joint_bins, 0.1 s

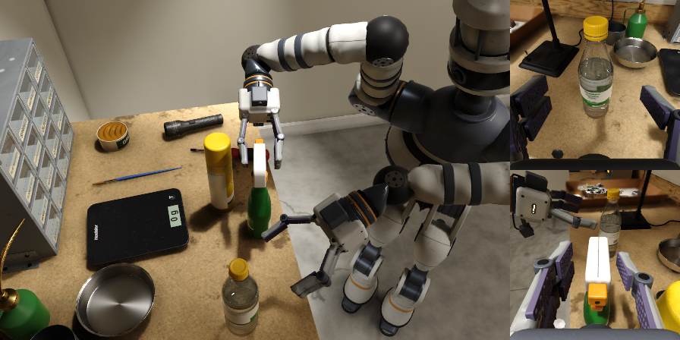R joints 164 -13 -65 119 99 -103 -124, 423 -296 211, 76 56 -33, 59 -81 0, 52. L joints 141 -1 64 78 -115 -36 79, 577 -151 170, 79 -45 -41, -50 -87 0, 104. Torso joints 414. Camera 902 18 811, -55 -38 -74, -56 83 0

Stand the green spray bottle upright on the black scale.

127 127 130 128 130 129 129 79 128 128 128 128 128 128 128 221 128
